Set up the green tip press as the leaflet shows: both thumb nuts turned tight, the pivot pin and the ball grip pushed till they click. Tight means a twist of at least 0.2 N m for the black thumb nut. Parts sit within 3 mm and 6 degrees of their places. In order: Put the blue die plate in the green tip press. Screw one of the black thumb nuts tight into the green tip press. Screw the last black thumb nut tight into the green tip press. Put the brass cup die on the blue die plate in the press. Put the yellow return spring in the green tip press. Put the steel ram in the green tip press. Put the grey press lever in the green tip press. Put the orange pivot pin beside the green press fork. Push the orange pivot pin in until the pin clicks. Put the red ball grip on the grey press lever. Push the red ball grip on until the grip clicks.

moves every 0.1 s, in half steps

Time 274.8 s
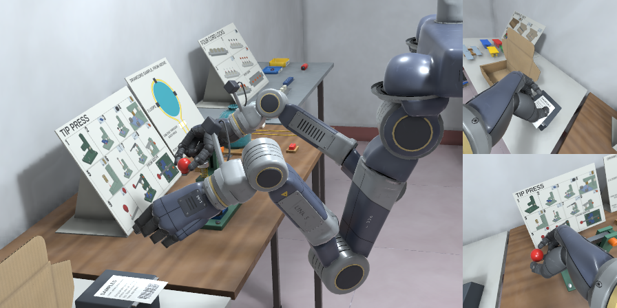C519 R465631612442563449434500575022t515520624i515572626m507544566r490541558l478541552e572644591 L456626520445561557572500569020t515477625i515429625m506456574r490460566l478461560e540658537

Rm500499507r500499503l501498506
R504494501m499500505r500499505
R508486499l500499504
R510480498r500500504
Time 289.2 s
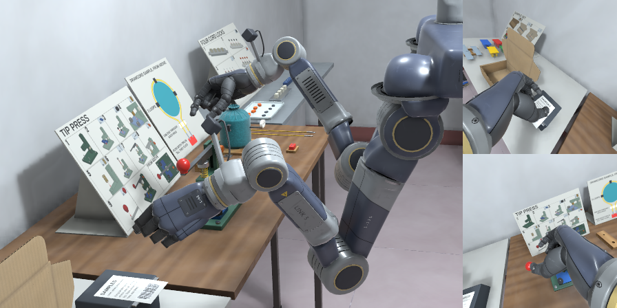C519 R476606623442563449434500575027t515518624i515576626m506543574r490540566l478539559e559632590 L456626520445561557572500569020t515477625i515429625m506456574r490460566l478461560e540658537

done
